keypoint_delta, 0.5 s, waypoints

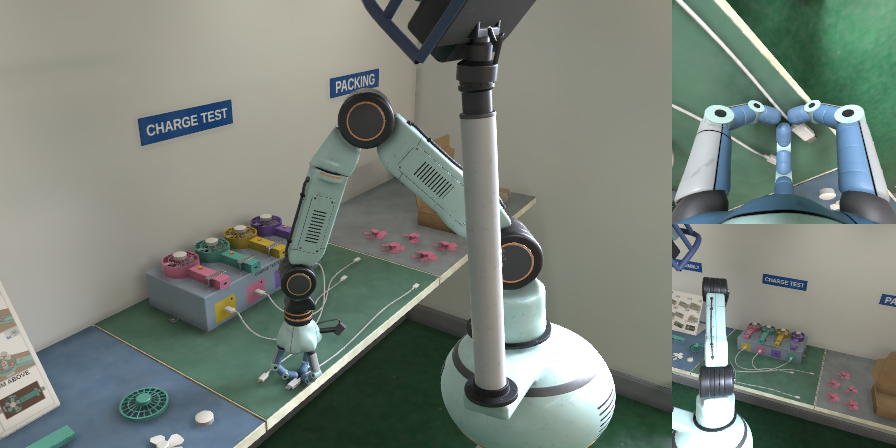R -84 797 1038, 0 100 -1, -31 -1 -95, 10, tips 0 -12 132, 11 6 132, -11 6 132. Base. Camera 796, 0 38 92, 100 1 0

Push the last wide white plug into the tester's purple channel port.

R500501501497500491503500509t500508500i494497500m506497500
